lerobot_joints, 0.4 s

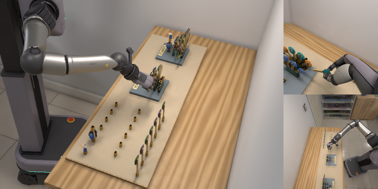R joints 119 85 52 110 -108 -39 65, 513 -298 120, 15 42 -89, 92 -38 -2, 0, tips 13 30 104, 14 46 105, 5 37 54, -9 35 47. Torso joints 767. Base. Camera 447 -1345 1015, 3 74 -67, 100 1 6
{"j1.pos": 118.6, "j2.pos": 85.4, "j3.pos": 51.7, "j4.pos": 110.3, "j5.pos": -108.0, "j6.pos": -38.9, "j7.pos": 65.1, "grip.pos": 0, "thumb_x.pos": 12.9, "thumb_y.pos": 29.6, "thumb_z.pos": 104.2, "index_x.pos": 13.7, "index_y.pos": 45.8, "index_z.pos": 105.1, "middle_x.pos": 5.1, "middle_y.pos": 37.2, "middle_z.pos": 53.6, "ring_x.pos": -8.7, "ring_y.pos": 35.4, "ring_z.pos": 47.1, "t1.pos": 767.0, "forward.pos": 0.0, "left.pos": 0.0, "turn_left.pos": 0.0}

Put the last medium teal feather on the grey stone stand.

{"j1.pos": 116.4, "j2.pos": 82.1, "j3.pos": 50.2, "j4.pos": 110.4, "j5.pos": -112.7, "j6.pos": -35.0, "j7.pos": 72.2, "grip.pos": 0, "thumb_x.pos": 14.3, "thumb_y.pos": 39.9, "thumb_z.pos": 100.9, "index_x.pos": 15.7, "index_y.pos": 36.4, "index_z.pos": 101.7, "middle_x.pos": 5.0, "middle_y.pos": 37.1, "middle_z.pos": 53.4, "ring_x.pos": -8.7, "ring_y.pos": 35.5, "ring_z.pos": 47.0, "t1.pos": 767.0, "forward.pos": 0.1, "left.pos": 0.1, "turn_left.pos": 0.0}
